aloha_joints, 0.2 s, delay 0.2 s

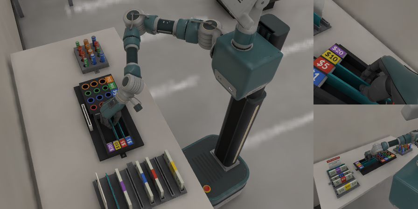R joints 81 55 -97 116 -142 67 -100, 549 -161 54, 6 1 -100, 99 -10 6, 3, tips 14 37 124, 24 55 125, 6 54 125, -10 42 56, -22 42 51. Torso joints 691. Base. Camera 784 588 1179, -32 -52 -79, -86 51 1
[1.409, 0.967, -1.686, 2.033, -2.472, 1.177, -1.741, 0.03, 0.014, 0.037, 0.124, 0.024, 0.055, 0.125, 0.006, 0.054, 0.125, -0.010, 0.042, 0.056, -0.022, 0.042, 0.051, 0.691, 0.000, 0.000, 0.000]

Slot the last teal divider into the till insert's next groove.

[1.553, 0.858, -1.665, 2.006, -2.325, 1.288, -1.748, 0.15, 0.014, 0.031, 0.124, 0.024, 0.061, 0.125, 0.007, 0.061, 0.125, -0.010, 0.040, 0.061, -0.022, 0.041, 0.053, 0.686, 0.000, 0.000, 0.000]
